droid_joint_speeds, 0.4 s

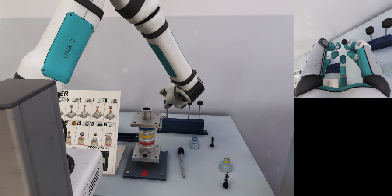R joints 50 24 119 95 55 44, 573 -291 207, 88 22 -42, -42 -5 -91, 27, tips 0 -23 145, 19 -6 144, 12 17 144, -12 17 144, -19 -6 144. Torso joints 688. Base. Camera -326 -287 520, 94 11 -34, 11 -99 -1

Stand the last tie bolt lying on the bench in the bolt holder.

[-0.17, -0.32, -0.22, -1.55, -0.48, 1.68, 0.79, 0.000, 0.001, 0.001, 0.001, -0.001, -0.001, -0.002, 0.001, -0.001, 0.001, 0.000, -0.001, -0.001, 0.002, -0.001, 0.000, 0.000, 0.000, 0.000]
